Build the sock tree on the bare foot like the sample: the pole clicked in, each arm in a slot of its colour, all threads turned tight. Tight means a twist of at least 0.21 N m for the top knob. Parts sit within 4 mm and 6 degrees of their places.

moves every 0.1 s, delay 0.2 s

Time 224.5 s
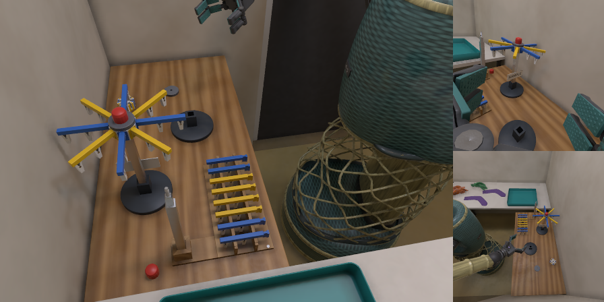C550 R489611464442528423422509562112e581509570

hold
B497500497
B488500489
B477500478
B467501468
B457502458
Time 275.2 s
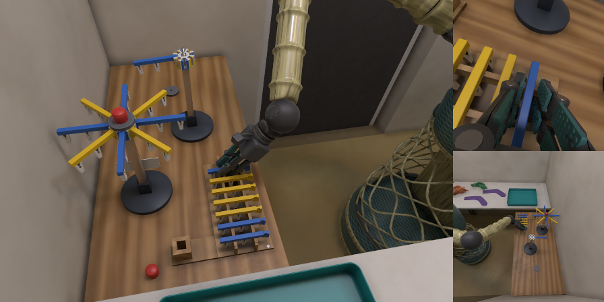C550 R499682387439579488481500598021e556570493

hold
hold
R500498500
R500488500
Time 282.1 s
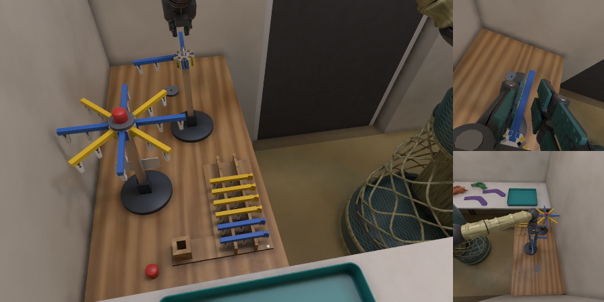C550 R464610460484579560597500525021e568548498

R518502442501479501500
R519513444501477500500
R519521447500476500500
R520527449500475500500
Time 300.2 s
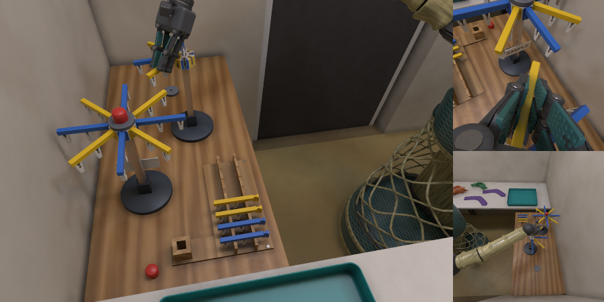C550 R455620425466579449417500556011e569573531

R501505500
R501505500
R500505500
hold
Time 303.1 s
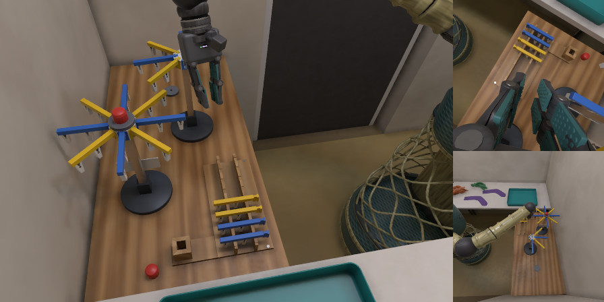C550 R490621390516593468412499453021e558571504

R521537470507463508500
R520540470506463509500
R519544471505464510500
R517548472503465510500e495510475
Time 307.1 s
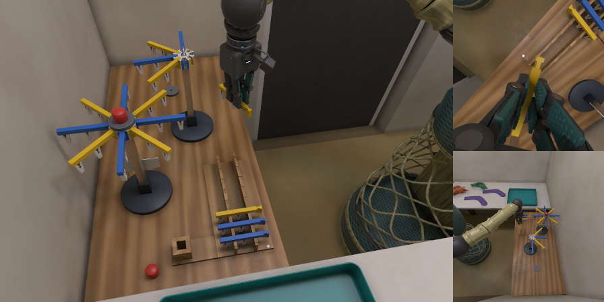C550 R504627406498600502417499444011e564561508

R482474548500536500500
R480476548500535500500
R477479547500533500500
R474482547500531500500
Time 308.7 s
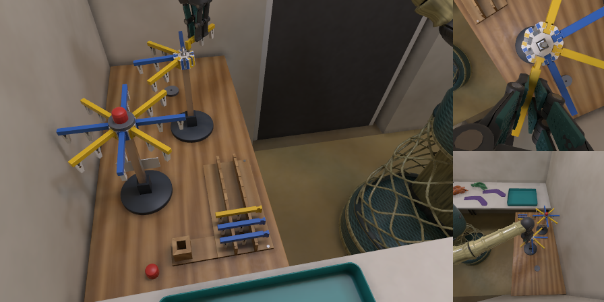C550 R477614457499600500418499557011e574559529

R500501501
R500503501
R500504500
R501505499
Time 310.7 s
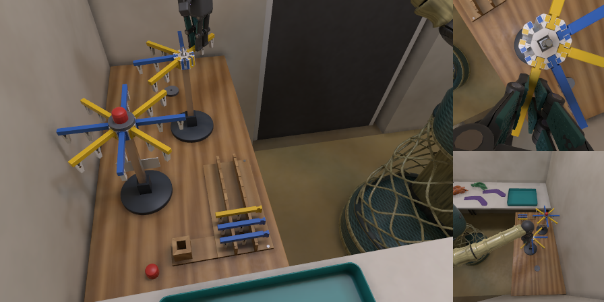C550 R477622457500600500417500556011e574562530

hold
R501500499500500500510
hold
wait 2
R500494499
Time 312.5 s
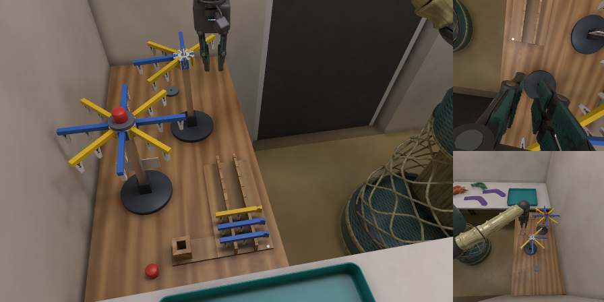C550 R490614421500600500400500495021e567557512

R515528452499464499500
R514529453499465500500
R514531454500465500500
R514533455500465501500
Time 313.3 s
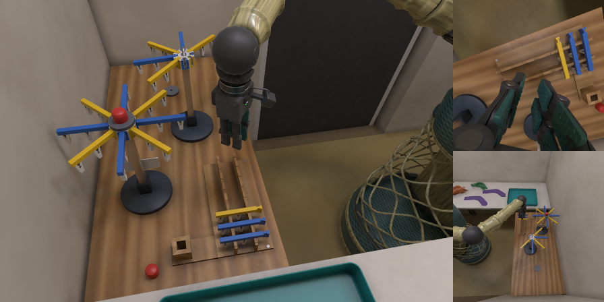C550 R504641376501600500463500407021e555569484

R510542465499476501500
R508542471499481501500
R505538480500486500500
R503531488500490500500
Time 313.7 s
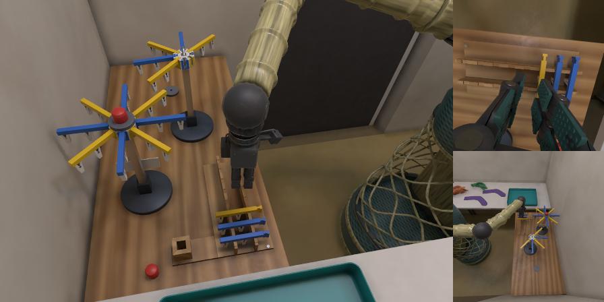C550 R509659359501600500504500400021e551579470

R501521495
R500512499
R500505500
hold
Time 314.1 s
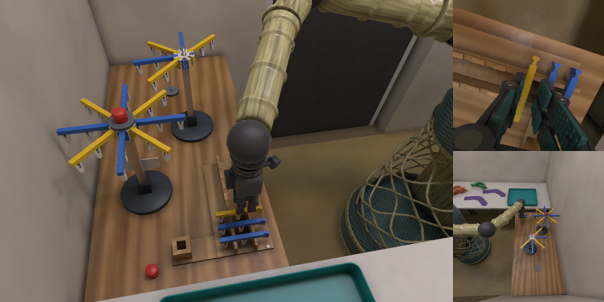C550 R510673352501600501519501402021e549587463

hold
hold
hold
R499507501
R498513501499500501500
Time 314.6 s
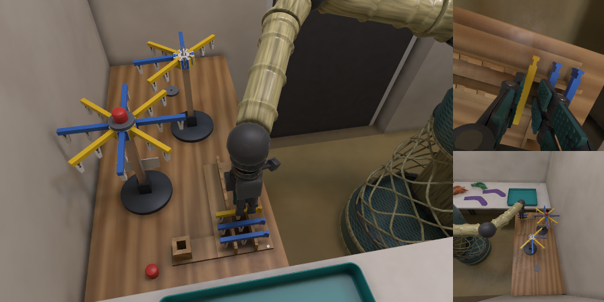C550 R510674352500600500519500402021e549587463

R498515501
R500512500
R501507500
R500502499500500500479
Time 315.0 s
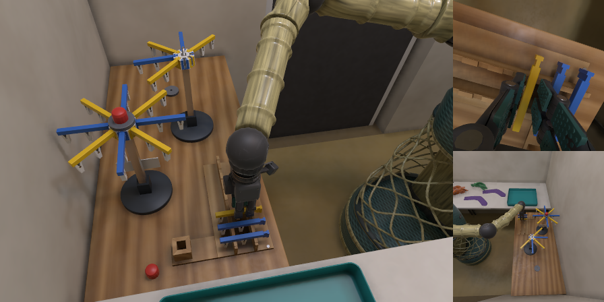C550 R509679353500600499519500402021e548590463

hold
hold
R501500500
R501498500
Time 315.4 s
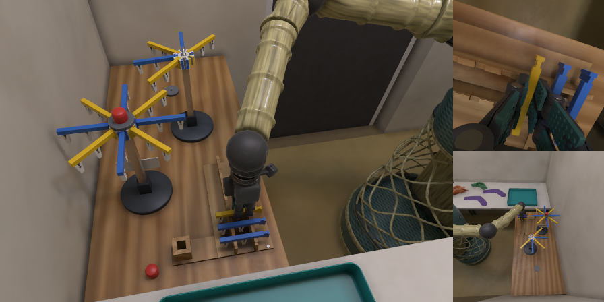C550 R509681353500600499519500402012e548591463

R500488500
R500477500500501500500
R500468502500505500500
R498464505500512500500
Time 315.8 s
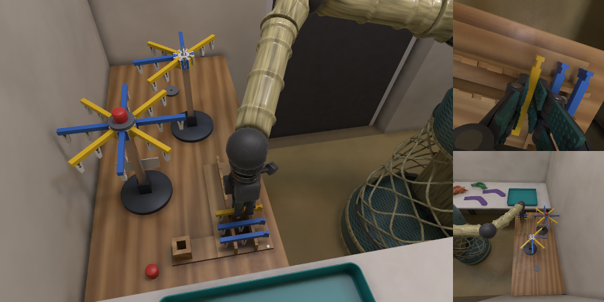C550 R509679353500600499519499402011e548590463

R495462513501522500500
R493461521501531499500
R492464525500535499500
R492469525500536500500
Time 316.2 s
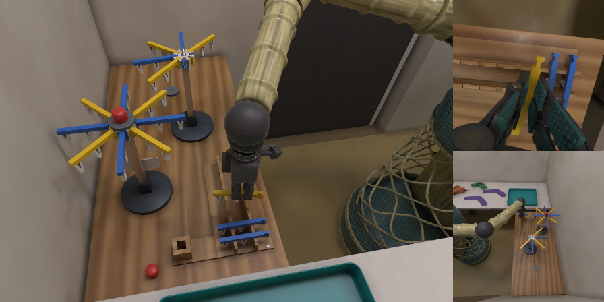C550 R508661357499600500493500400011e550581467

R492473524501537500500
R493475523501537500500
R493477523501537500500
R492478523500537500500
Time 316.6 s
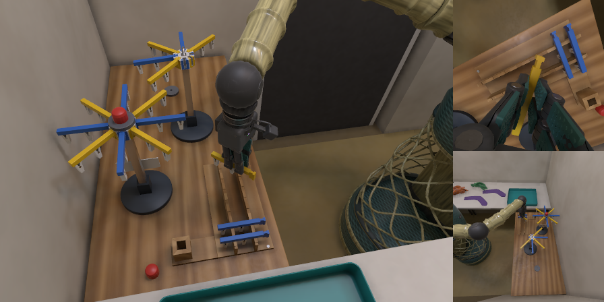C550 R504648368500600500441500419011e553572476

R492480522500537500500
R493481521500537500500
R493481522501537500500
R493481522501537500500
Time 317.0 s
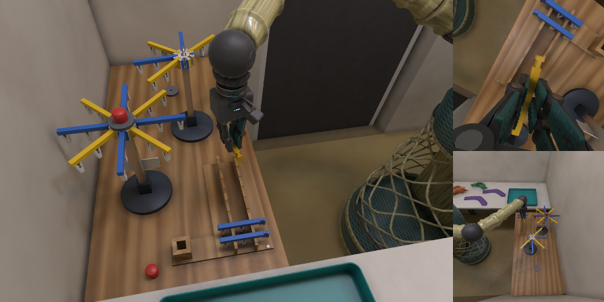C550 R501639378500600500407500464011e557564483

R493482522500537500500
R493482521500537500500
R493482522501537500500
R492483522501536500500
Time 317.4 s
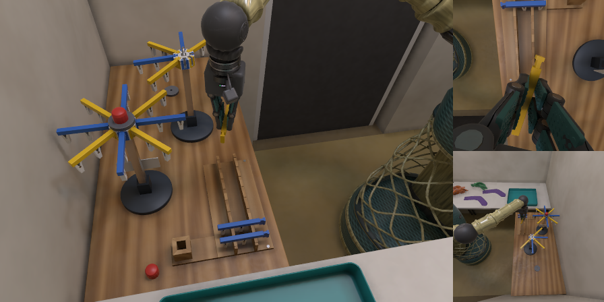C550 R497631388500600500402500520011e560558489

R493483522500536500500
R493483524501537500500
R492482524501537500500
R492483524501537500500
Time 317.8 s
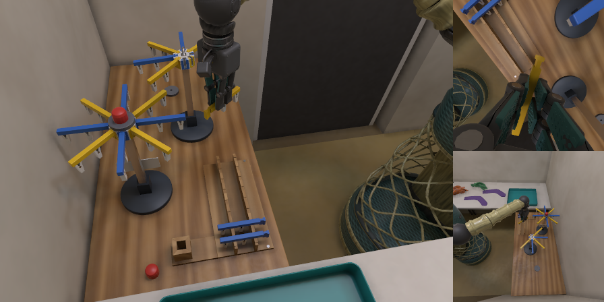C550 R494623398500600500428500570011e565552494

R492483525500537500500
R491482527500537500500
R490483529501537500500
R489484532501536500500
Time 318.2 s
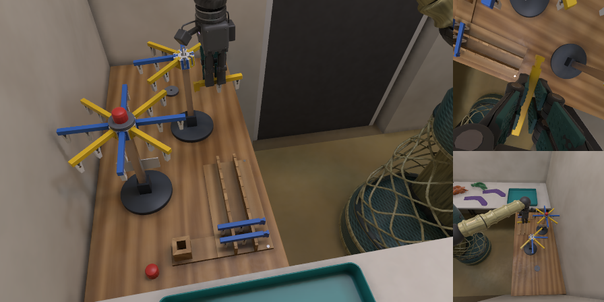C550 R490616409500600500477500597011e569546499

R488485535501535500500
R488488537501534500500e511490511
R490499531501527500500e508494510
R493509523501520500500e504500509
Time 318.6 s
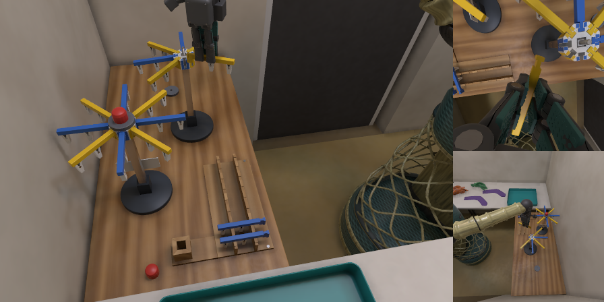C550 R484609424501600500532500595011e574542504

R496514512501512500500e501502505
R498512504500505501500e500502502
R500506500
R501501499500500500500
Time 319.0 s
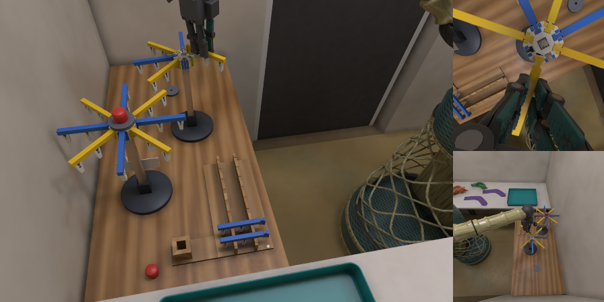C550 R482612433501600500555499583011e575541507

hold
hold
hold
R501500500
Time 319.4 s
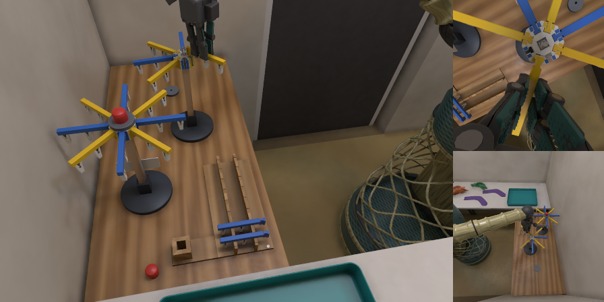C550 R481614433500600500556500583011e575541507

R501501501
R501502501
R501504500
R500505499
R500505499
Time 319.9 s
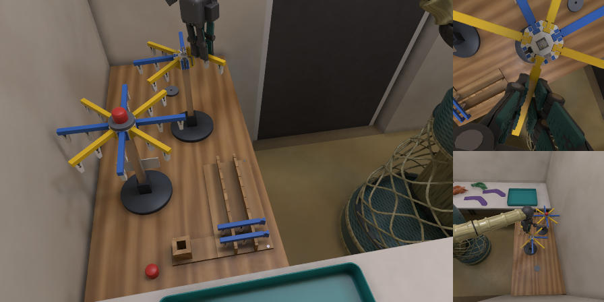C550 R482615433500600500556500583011e575541508

R500505499
R501505500
R501505500
R501505500
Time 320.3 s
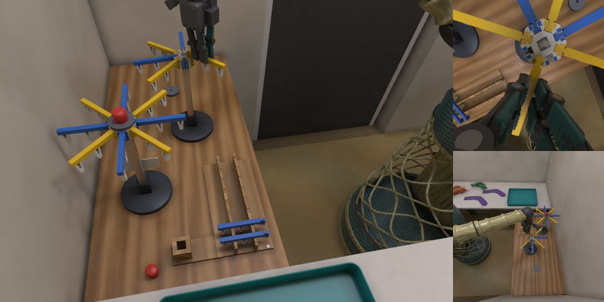C550 R481617433500600500556500583011e575542508

R500505499
R500505499
R500505499
R501505500
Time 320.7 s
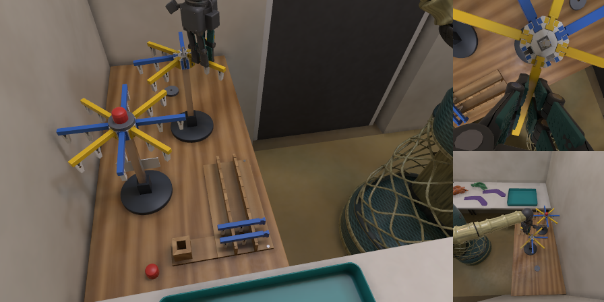C550 R482620433500600500556500583011e574543508

R501505500
hold
R500499500
R500499500
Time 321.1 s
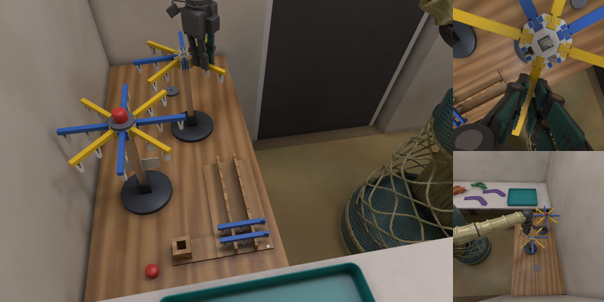C550 R482622433500600500556500583011e574544508

hold
hold
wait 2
R500500499500500500510
hold
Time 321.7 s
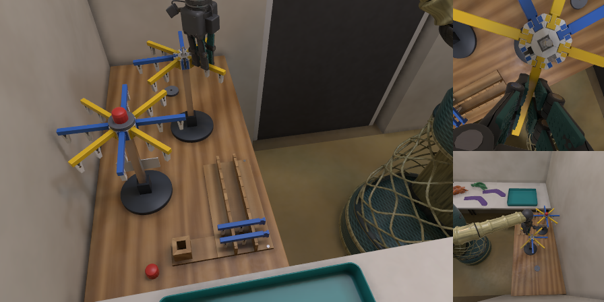C550 R482622433500600500556500583011e574544508

hold
hold
R501498499
R501489498
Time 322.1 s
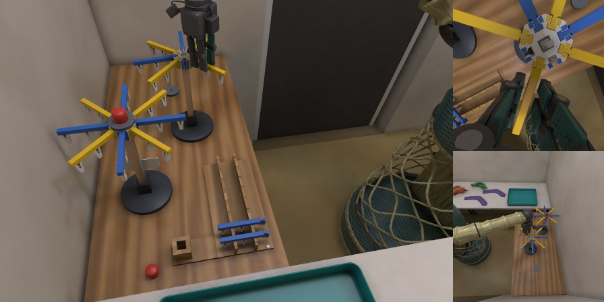C550 R481622433500600500556500583022e574544508

R502477495501499501500
R506477478502496503500
R510484457503494505500
R512497445504492506500
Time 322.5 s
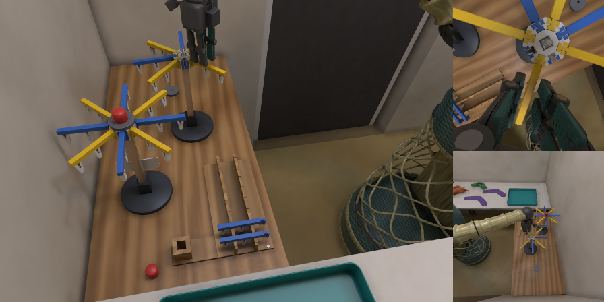C550 R482616431499600501555500584021e575542507

R513508443504490507500
R514516445504488509500
R514520446504488510500
R514523446504487510500
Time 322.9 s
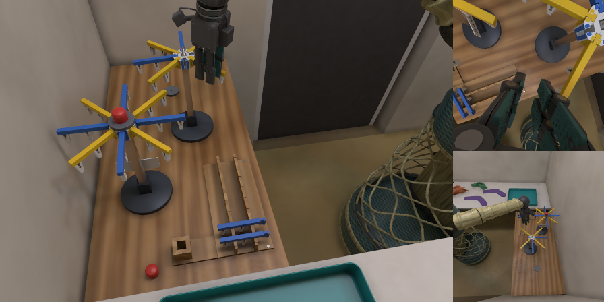C550 R488616408489599506543500590021e575537494

R514526447503486511500
R514529449502486512500
R514530451502485512500
R514532452501485512500
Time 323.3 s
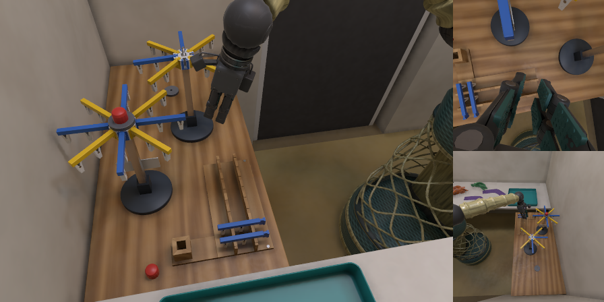C550 R494627384472596507524499597021e574534477

R514534453501486513500
R514537456500487512500
R514539457499487511500
R513542460499489510500
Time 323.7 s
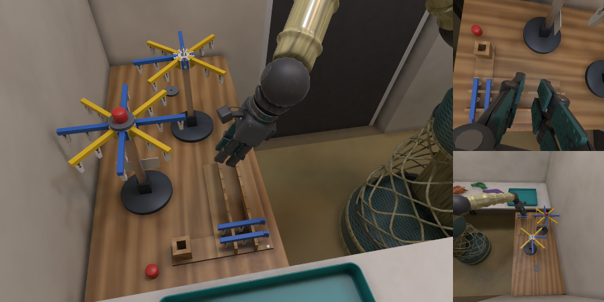C550 R500640365456590503504499600021e574533460

R512545464499490509500
R509543473499492508500
R506540483499494506500
R503530492499496503500
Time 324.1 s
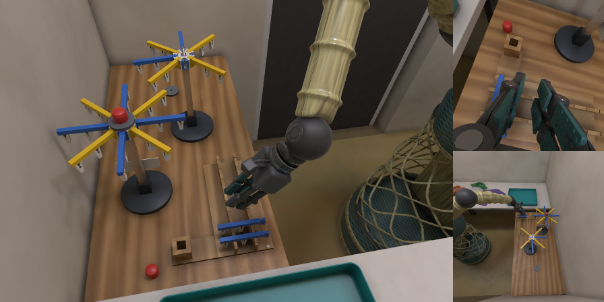C550 R506661346442581492485499599021e575538440

R501520497
R499509500e499504495
hold
hold
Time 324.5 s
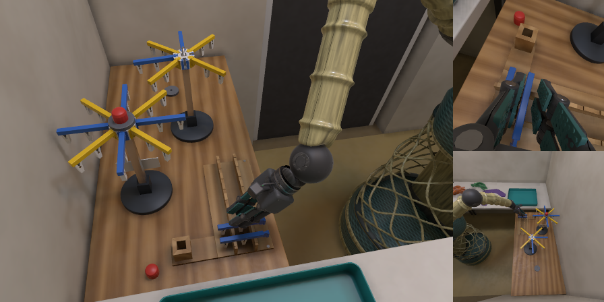C550 R508673343440579489481499598021e573544432

hold
hold
hold
R501505500
R501512501499500500500
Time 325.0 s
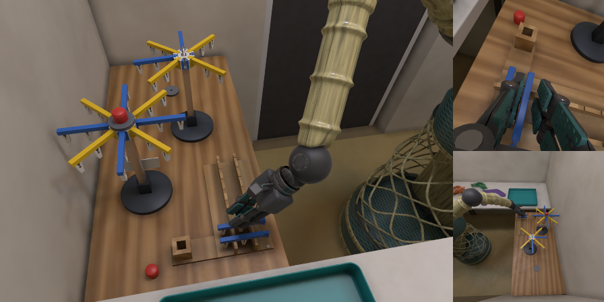C550 R507673343440579489481500598021e573544431

R500517501
R500517501
R501515500
R501512500500500501500
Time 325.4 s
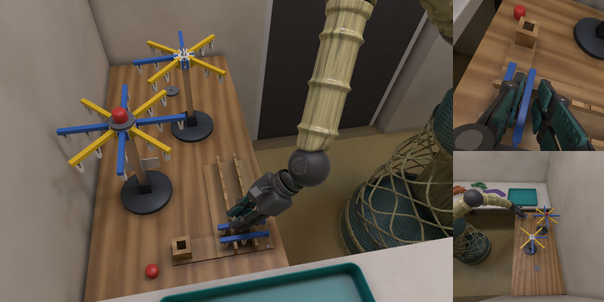C550 R508678343440579488481500598021e572547430

R500507500
R500502500500500500479
hold
hold
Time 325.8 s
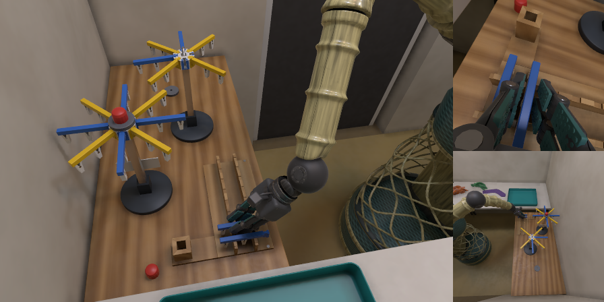C550 R508683343439578488481500598021e571550428

hold
R500498500
R500488500
R500475501
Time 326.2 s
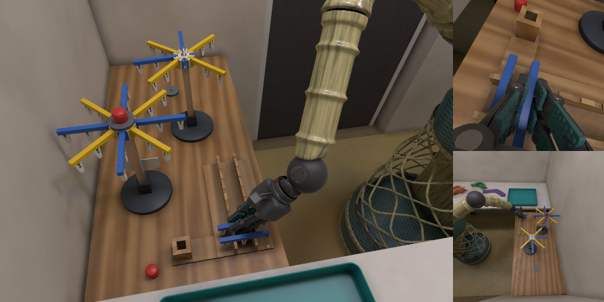C550 R508683343439579488481500598011e571550428

R500463503500497500500
R499456505500493499500e511473524
R497450512500489498500
R495447519501485498500
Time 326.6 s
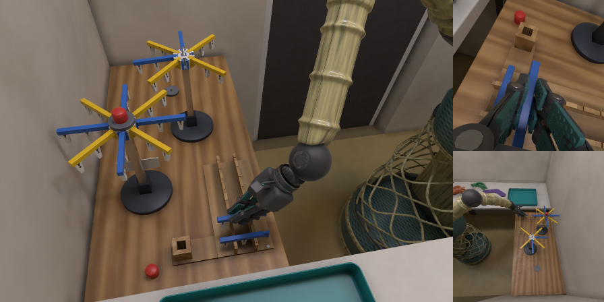C550 R508673344439578487479500598011e573544433

R493448524501482498500
R492453526501480497500
R490457528501479497500
R489460529501479497500
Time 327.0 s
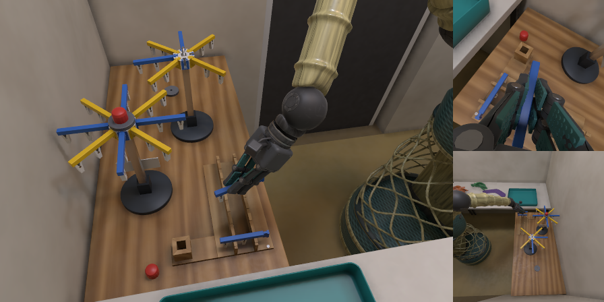C550 R505648353447580474455500590011e577532453

R489463531501479497500
R488465533501478498500
R486467534501476499500
R484468537500475499500
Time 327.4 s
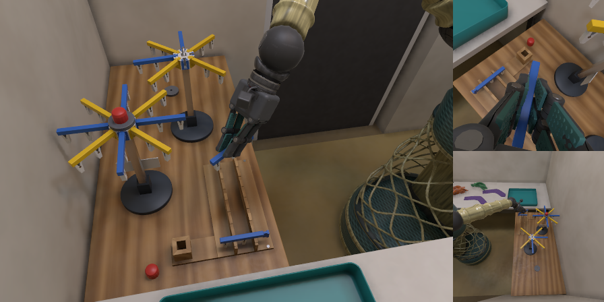C550 R501632364458583462433500574011e573536485

R483470540499475500500
R481472545498475500500
R478474548498474500500
R476478550497474501500
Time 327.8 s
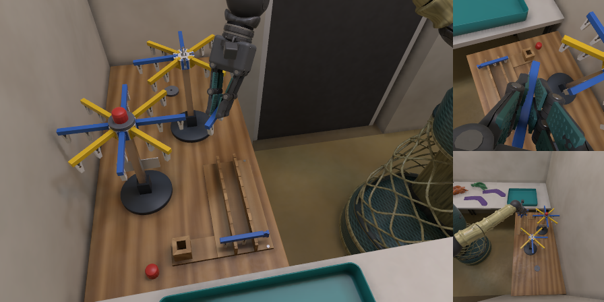C550 R494618380475583450411500545011e570553512

R475484551497476501500
R475492552497479500500
R474499552498481499500
R477510544498484500500
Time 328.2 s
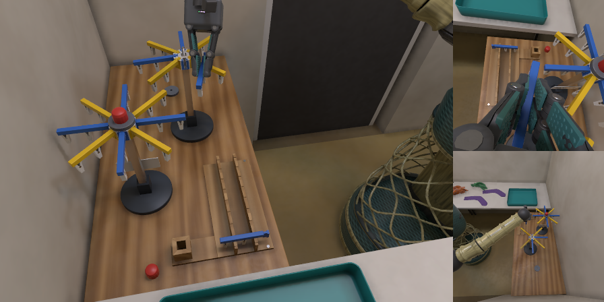C550 R482607405497580440400499505011e568569525

R482520533499489500500
R490522519500494500500
R496516507501497500500
R500509500
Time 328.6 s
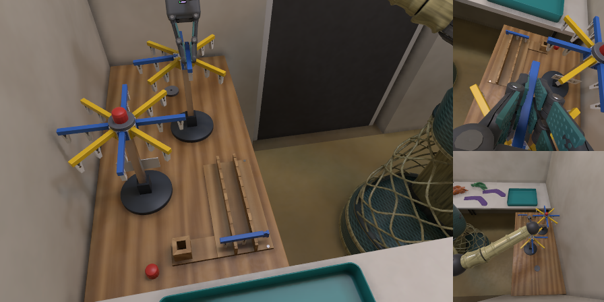C550 R474611421509578439401500485011e566579528

hold
hold
hold
hold
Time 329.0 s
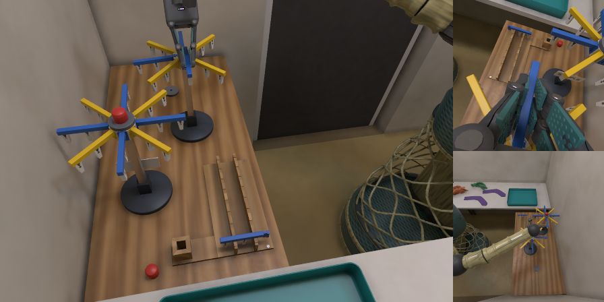C550 R473616423511579440402500482011e565581527

R499500499500499500500
R498501498
R497502496
R498503497
R499504499
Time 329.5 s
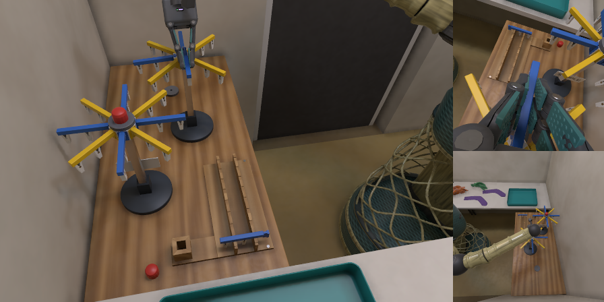C550 R472616423511579440402500481011e564581527

R500505500
R500505499
R501505499
R501505500
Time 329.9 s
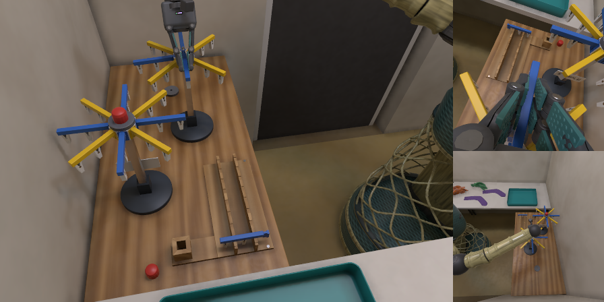C550 R471618422511579440402500481011e564582526

R501505500
R501505500
R500505500
R500504499
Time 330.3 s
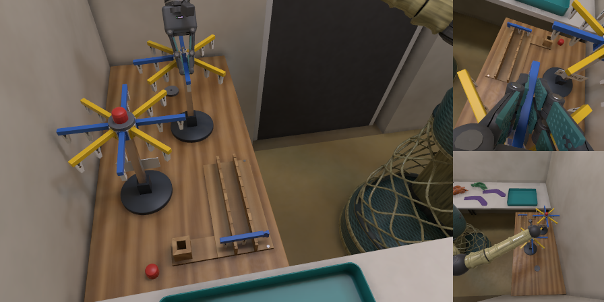C550 R471621422511579440402500481011e564583526

R501505499
R501505500
R500504500
R500502499
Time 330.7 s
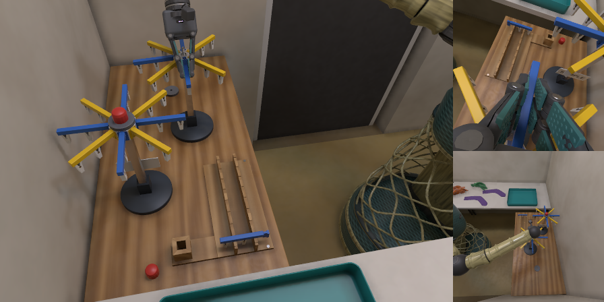C550 R471623422511579440402500481011e564584526

R500499499
R501499500
hold
hold
